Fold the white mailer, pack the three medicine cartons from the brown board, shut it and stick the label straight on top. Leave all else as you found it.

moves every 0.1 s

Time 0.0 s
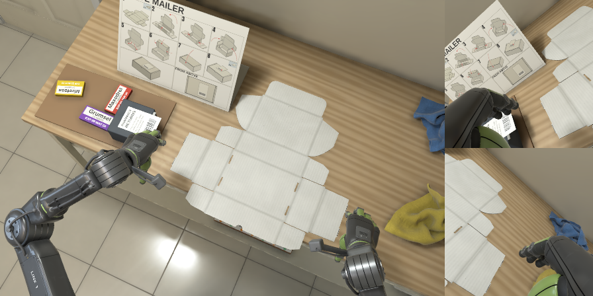C567 R579763303500600501536500593096t515488623i521606624m504606625r487607622l472604602e597761225 L456759351500600499465499406096t515512623i521394624m504394625r487393622l472396602e385750305

R500499499 L500499499
R500497499 L500497499
R499491499e500493500 L499491499e500493500
R499484499e500485500 L499484499e500485500
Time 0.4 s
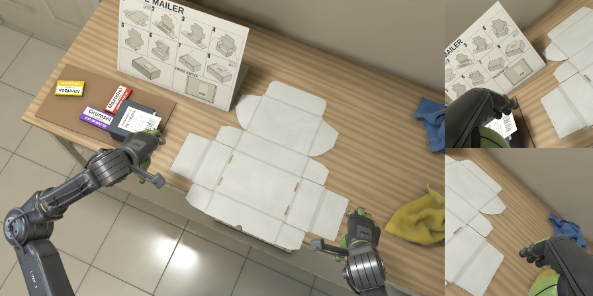C567 R579760303499600501536500593096t515488623i521606624m504606625r487607622l472604602e597760226 L456756351500600499465499407096t515512623i521394624m504394625r487393622l472396602e386749305

R499478499e500480500 L500478499e500480500
R500475499e499477502 L500474499e502477501
R500473499e499476502 L500473499e502476501
R500475499e500477501 L500475499e501477501
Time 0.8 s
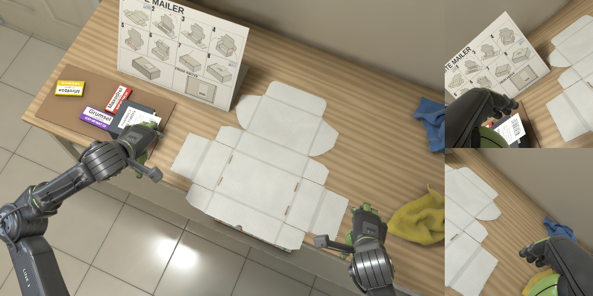C567 R580751303499600500536500593096t515488623i521606624m504606625r487607622l472604602e597750226 L456747351500600499465499407096t515512623i521394624m504394625r487393622l472396602e386739306

R499478499e500479500 L499478499e500479500
R499478499e500479500 L499479499e500480500
R500478499e500479500 L499478499e500479500
R500479499e500480500 L500479499e500479500
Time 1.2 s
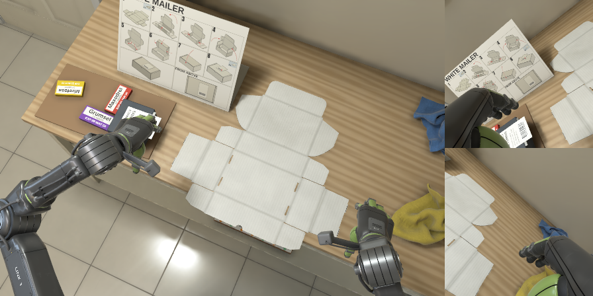C567 R579740303499600500536500593096t515488623i521606624m504606625r487607622l472604602e597740226 L456736352500600499465499407096t515512623i521394624m504394625r487393622l472396602e386729305

R500479499e500481500 L500480499e500481500
R499480499e500481500 L499480499e500482500
R499483499e500483499 L499483498e499483500
R500489499e500488498 L500490498e498487499
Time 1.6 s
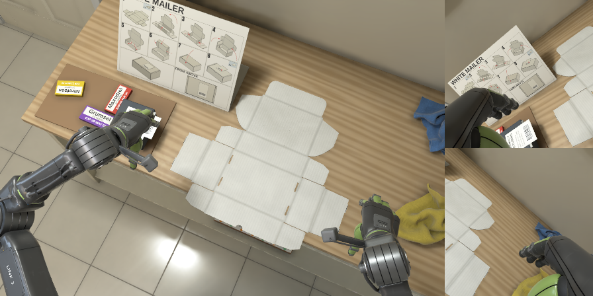C567 R579733303499600501536500593096t515488623i521606624m504606625r487607622l472604602e597732226 L456729351500600499465499406096t515512623i521394624m504394625r487393622l472396602e386721305

R500496499 L500496499
hold
hold
hold
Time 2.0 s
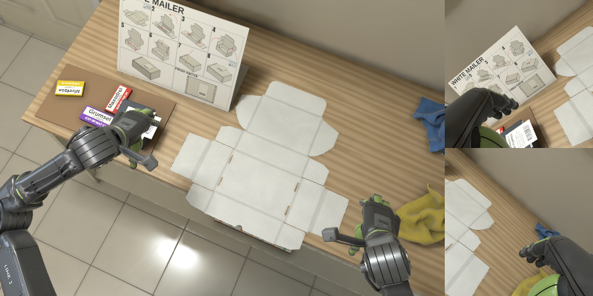C567 R580733303500600501536500593096t515488623i521606624m504606625r487607622l472604602e597731225 L456729351500600499465499406096t515512623i521394624m504394625r487393622l472396602e385719305

hold
B503499500
B511496499
B523493499
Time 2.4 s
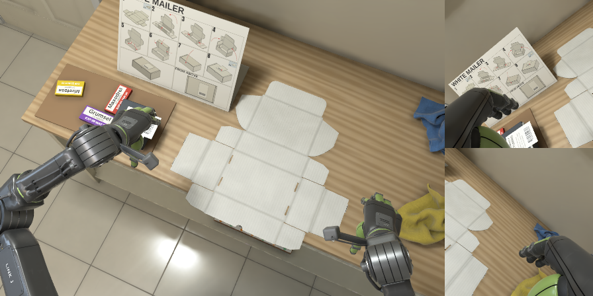C567 R581732305500600501536499593096t515488623i521606624m504606625r487607622l472604602e598730227 L457728353500600500464500407096t515512623i521394624m504394625r487393622l472396602e387719307

B535489499
B542486498
B545486498
R501500499 B542487498
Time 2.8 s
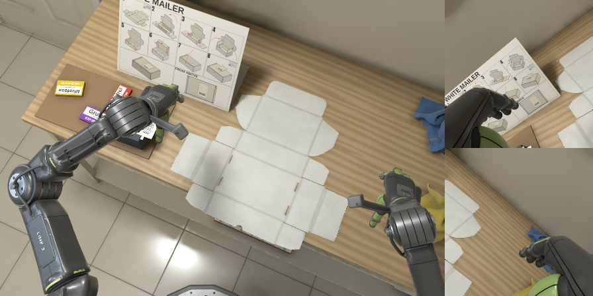C567 R595733321499600500537500593096t515488623i521606624m504606625r487607622l472604602e610731241 L472729370500600499464499407096t515512623i521394624m504394625r487393622l472396602e399719322

B535489498
B524492499
B512496500
hold
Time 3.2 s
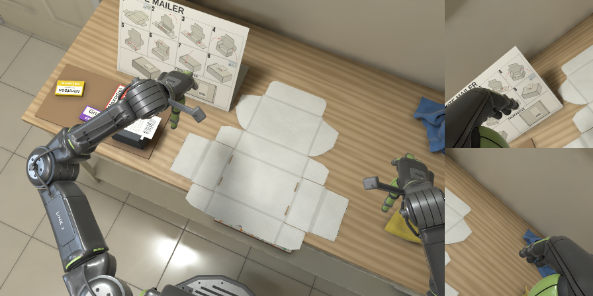C567 R601733328499600500537500593096t515488623i521606624m504606625r487607622l472604602e618730249 L478729377500600499464499407096t515512623i521394624m504394625r487393622l472396602e406719331

hold
hold
hold
hold
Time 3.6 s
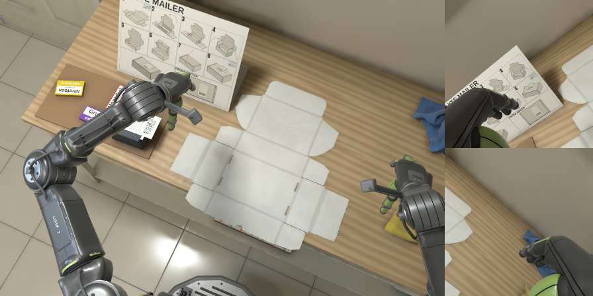C567 R600732327500600501537500593096t515488623i521606624m504606625r487607622l472604602e617730249 L477728376500600499464499407096t515512623i521394624m504394625r487393622l472396602e406719331

hold
hold
hold
hold
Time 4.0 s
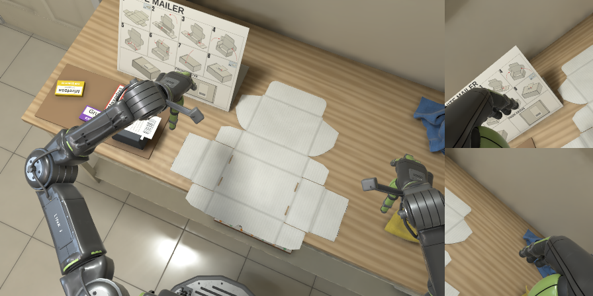C567 R601732327499600501537500593096t515488623i521606624m504606625r487607622l472604602e618730249 L477728377500600499464499407096t515512623i521394624m504394625r487393622l472396602e406719331

hold
R499500500
R497501502501500502500
R494502503502500504500
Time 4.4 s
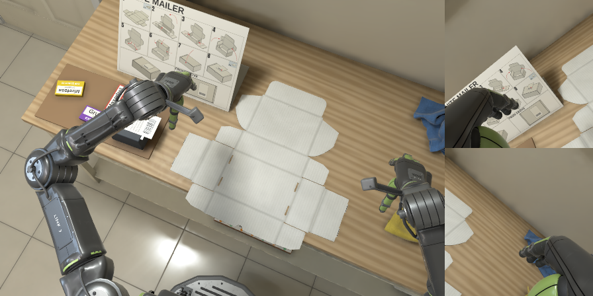C567 R600733328497600501537500593096t515488623i521606624m504606625r487607622l472604602e617731249 L477728377500600499464499407096t515512623i521394624m504394625r487393622l472396602e406719331

R490503505503500506500e500503499
R486504507504499509500e500502499
R482506509504499512500e500503499
R479507510505500515500e500505498
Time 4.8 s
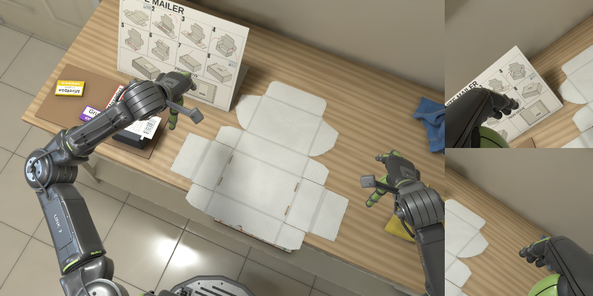C567 R592736332482598507536500593096t515488623i521606624m504606625r487607622l472604602e618732249 L477728376500600499464499407096t515512623i521394624m504394625r487393622l472396602e406719331

R475506511505501518500e500507497
R471506511505502522500e500507497 L500499499
R469504512505502525500e500509496
R467502511505503528500e500510495
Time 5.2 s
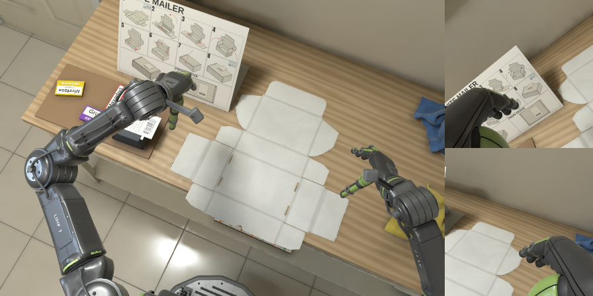C567 R578737338450585514537506593096t515488623i521606624m504606625r487607622l472604602e617735247 L477728377500600499464499407096t515512623i521394624m504394625r487393622l472396602e406719331

R466499510504504532500e500511494
R467496509502505535500e499511496
R469492509500507539500e499511495
R473489509498508542500e499511494
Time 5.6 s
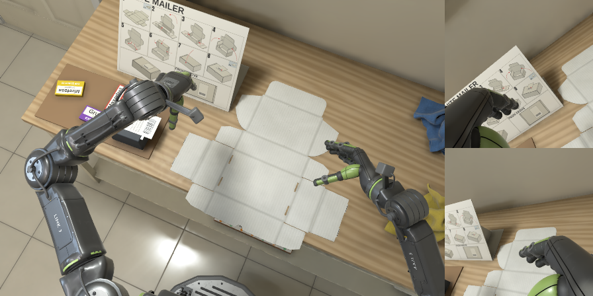C567 R562734343414546522536526589096t515488623i521606624m504606625r487607622l472604602e617740245 L477728377500600499464499407096t515512623i521394624m504394625r487393622l472396602e406719331

R479486509496509544500e499511494
R487484509494511547500e499511493
R497483510492512550500e499512492
R506483511490513552500e498512493
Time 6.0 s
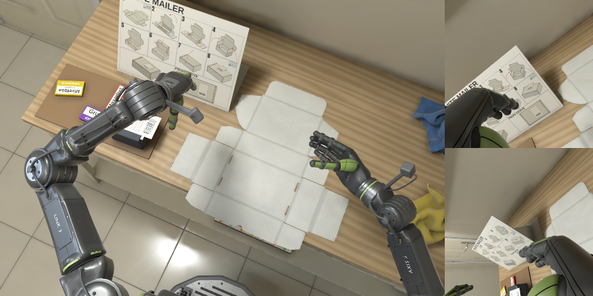C567 R558725348409480536518558580096t515488623i521606624m504606625r487607622l472604602e617744242 L477729377500600499464499407096t515512623i521394624m504394625r487393622l472396602e406719331

R511481512488512556500e497513496
R510474511487509563500e494515501
R509471510486505569500e491518506
R512475509484501571500
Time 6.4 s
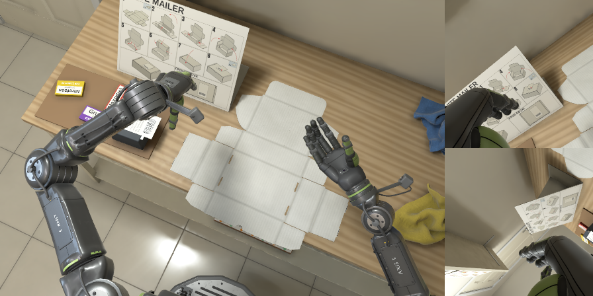C567 R565712354466424555460565565096t515488623i521606624m504606625r487607622l472604602e615751242 L477728377500600499464499407096t515512623i521394624m504394625r487393622l472396602e406719331

R517488509483499572500
R520502509482498572500
R518517509481498571500e487520508
R515529507480498569500e488517507
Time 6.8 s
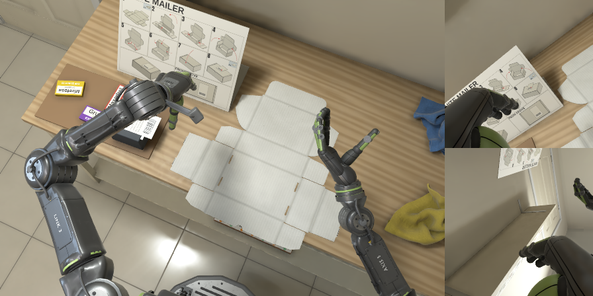C567 R575714359534442574416516552096t515488623i521606624m504606625r487607622l472604602e610759245 L477729377500600499464499407096t515512623i521394624m504394625r487393622l472396602e406719331

R510539505480499567500e487517506
R508548505479502565500e488515506
R512556505477507560500e490509507
R518561503475512552500e494503507
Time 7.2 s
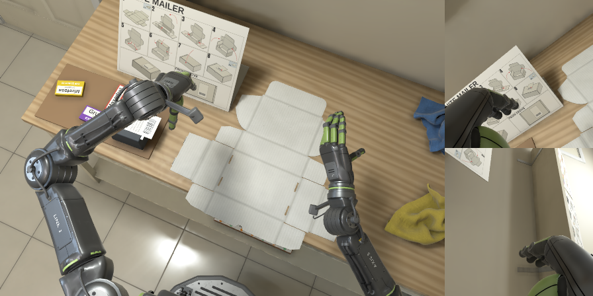C567 R582743362558529576440451563096t515488623i521606624m504606625r487607622l472604602e605765247 L477728377500600499464499407096t515512623i521394624m504394625r487393622l472396602e407719331

R520561499475516545500e497499507
R516559493476518540500e499497508
R511554487477519535500e499497507
R505548482477518531500e499497507
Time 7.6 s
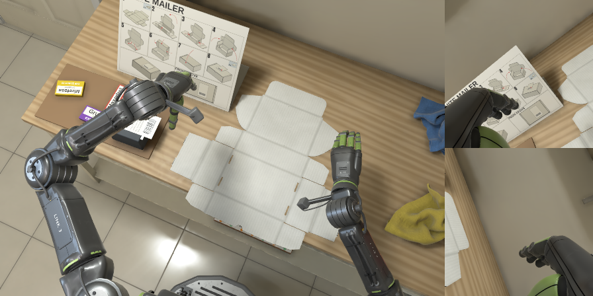C567 R588768359543577546485456588096t515488623i521606624m504606625r487607622l472604602e604764250 L477729377500600499464499407096t515512623i521394624m504394625r487393622l472396602e406719331

R501540479479518528500e499497507
R498535478480517524500e498498506
R496529478482516520500e498498506
R495522479484514517500e499498505
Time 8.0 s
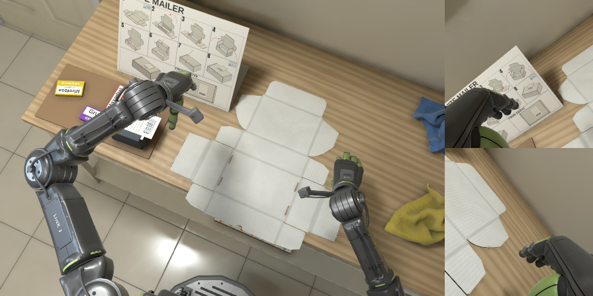C567 R586785349516598511521486597096t515488623i521606624m504606625r487607622l472604602e603763252 L477728377500600499464499407096t515512623i521394624m504394625r487393622l472396602e406719331

R494518480485512514500e499498505
R495513482488510511500e499498504
R496509485490509508500e499499503
R497506489492507506500e499499504
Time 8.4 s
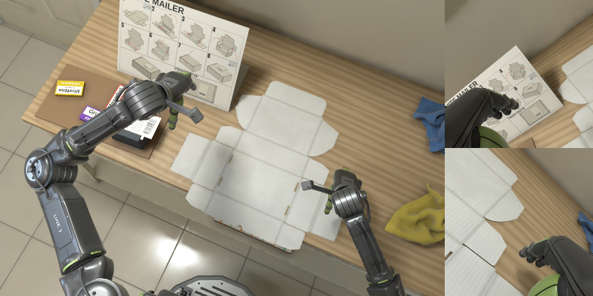C567 R583793340497599489538511592096t515488623i521606624m504606625r487607622l472604602e603763254 L477728377500600499464499407096t515512623i521394624m504394625r487393622l472396602e406719331

R497504492495504504500e499499503
hold
R500499498499500500500
hold
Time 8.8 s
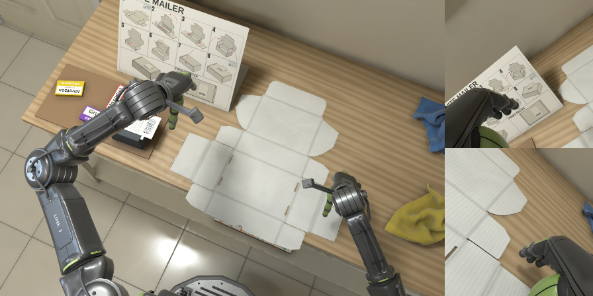C567 R582794338494599486540516590096t515488623i521606624m504606625r487607622l472604602e603763254 L477728377500600499464499407096t515512623i521394624m504394625r487393622l472396602e406719331

R500499499500500500500
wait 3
R500498499
R500498498
hold
hold
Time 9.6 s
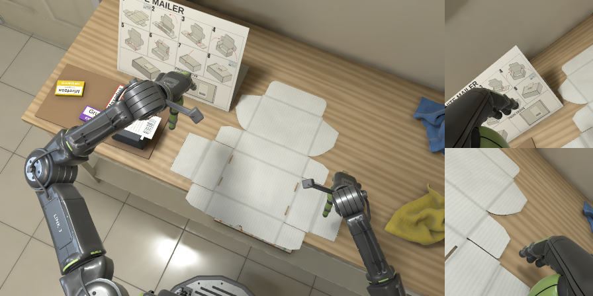C567 R582793338494599486540516590096t515488623i521606624m504606625r487607622l472604602e603763254 L477728377500600499464499407096t515512623i521394624m504394625r487393622l472396602e406719331

L503520500499500501500
L506541501497501501500
L507550502497501501500
L507548502497501501500
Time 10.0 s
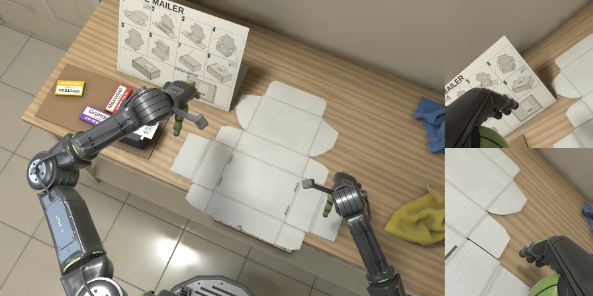C567 R582794338494599486540516590096t515488623i521606624m504606625r487607622l472604602e603763254 L479743377499600496463496407096t515512623i521394624m504394625r487393622l472396602e406726330

L508548501497501501500
L508548501497501501500
L507548501497501502500e503516499
L507548502497501502500
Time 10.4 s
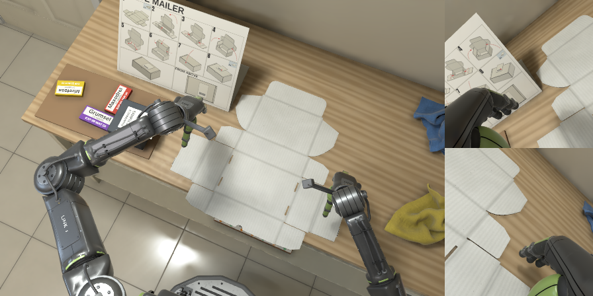C567 R582793338494599486540516590096t515488623i521606624m504606625r487607622l472604602e603763254 L482765378496599491461490408096t515512623i521394624m504394625r487393622l472396602e406734330

L507548502498501501500
R500499499 L507548501498501501500
L506547501498501501500
L504544501498501501500
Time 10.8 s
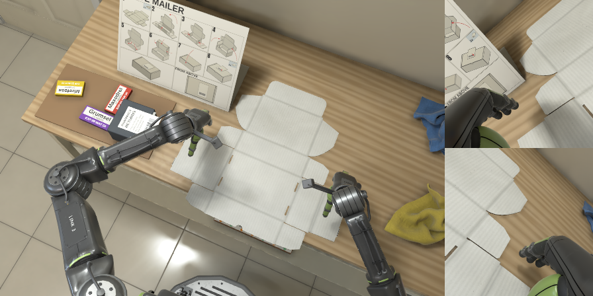C567 R582793338494599486540516590096t515488623i521606624m504606625r487607622l472604602e603763254 L485787379494599487460486409096t515512623i521394624m504394625r487393622l472396602e409742329

L502527500
hold
L500499499
hold
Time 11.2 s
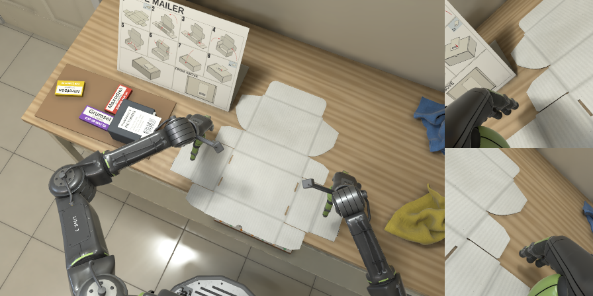C567 R582793338494599486540516590096t515488623i521606624m504606625r487607622l472604602e603763254 L486794379494599486460485410096t515512623i521394624m504394625r487393622l472396602e410745329

hold
hold
L500498499
L500497498
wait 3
